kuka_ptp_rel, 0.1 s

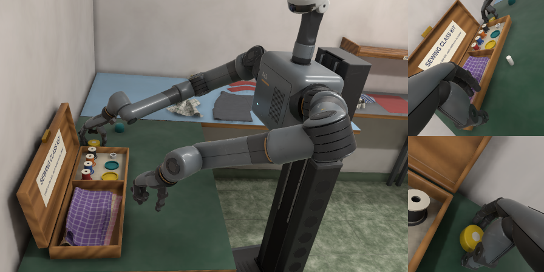R joints 34 45 -42 71 27 -53 55, 695 -366 821, 0 -1 -100, 94 -35 0, 64, tips 16 6 124, 27 87 124, 6 87 125, -13 40 66. L joints 86 80 -107 119 82 -22 9, 553 184 937, 1 1 -100, -65 76 0, 40, tips 17 -19 124, 26 -75 125, 6 -75 125, -13 -40 67. Torso joints 686. Camera 715 984 1625, -31 -82 -48, -95 29 12

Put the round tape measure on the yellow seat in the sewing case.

R: GRIP(56.4)
R: SET_thumb({thumb_x 0.5, thumb_y 1.6, thumb_z 0.0})
R: SET_index({index_x -0.7, index_y -3.1, index_z 0.0})
R: SET_middle({middle_x 0.0, middle_y -2.6, middle_z 0.0})
L: PTP_REL {A1 0.00, A2 0.01, A3 0.00, A4 0.03, A5 -0.06, A6 -0.01, A7 0.06}
